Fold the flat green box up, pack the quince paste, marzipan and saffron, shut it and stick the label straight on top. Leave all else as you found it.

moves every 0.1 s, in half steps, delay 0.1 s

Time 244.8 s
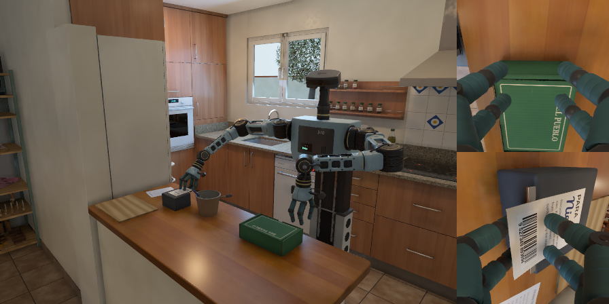C513 R438648663456577454447436444018t518483631i519517631m481517631r481482631e522568720 L571631532500600500432500427045t519531631i519469631m481469631r481531631e647567523

R511494510t500506500i500494500m500494500r500505500
R511494510t500506500i500494500m500494500r500505500
R510494507t500506500i500494500m500494500r500505500
R511494505t500506500i500494500m500494500r500505500
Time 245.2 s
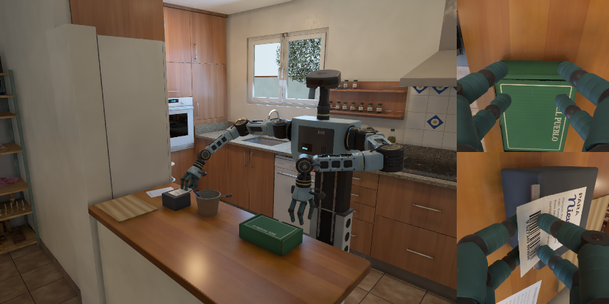C513 R439647664455577454447436444005t518490631i519511631m481511631r481487631e523568721 L572631532500600500432500427045t519531631i519469631m481469631r481531631e647567523

Rt500501499i500499499m500499499r500505500
R507496503r500505500
Rt500504498i500493497m500493497r500503499
R507494503t500508497i500487495m500486495r500507496
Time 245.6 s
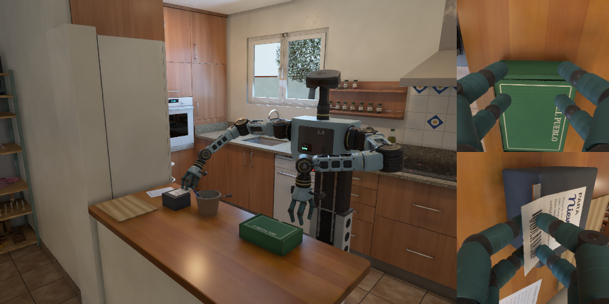C513 R439647665455577454447436444002t518493631i519511632m481510632r481492631e524568722 L571631532500600500432500427045t519531631i519469631m481469631r481531631e648567523

R507478503t500512496i500481492m500481492r500512493
R506460505t500512495i500481491m500480491r500513493
R506442505m500482491r500513493
R505432503i500482491m500484492r500513493
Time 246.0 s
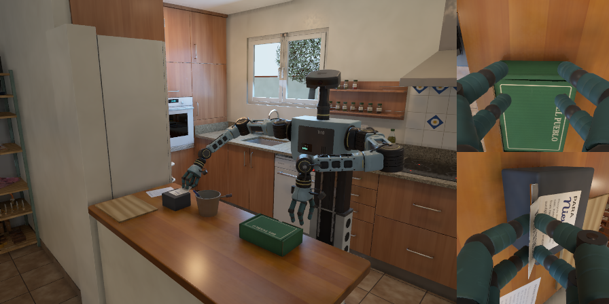C513 R440644665456577454447436444000t518497630i519508631m481506631r481494630e525567724 L572631532500600500432500427045t519531631i519469631m481469631r481531631e647567523

R504422500
R504412500
R503400499
R502398501e517498515 Le496500503
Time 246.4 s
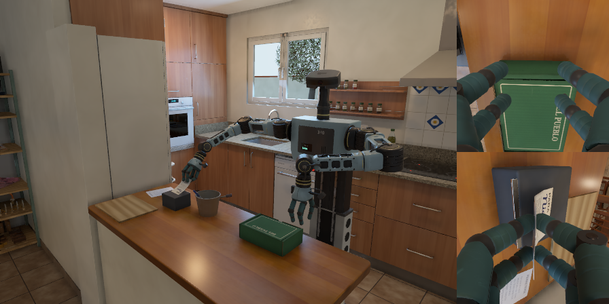C513 R440634666456577454447436444000t518497630i519508631m481506631r481495630e528565726 L571631532500600500432500427045t519531631i519469631m481469631r481531631e647567523

R504422500
hold
hold
R502494501
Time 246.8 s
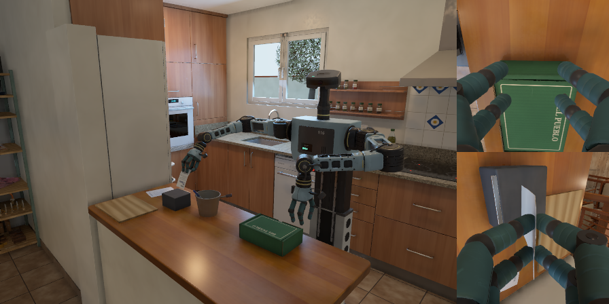C513 R440621666456577454447436444000t518497630i519508631m481506631r481495630e531565729 L572631532500600500432500427045t519531631i519469631m481469631r481531631e647567523

hold
hold
R517476492496488500500
R532454484493474501500
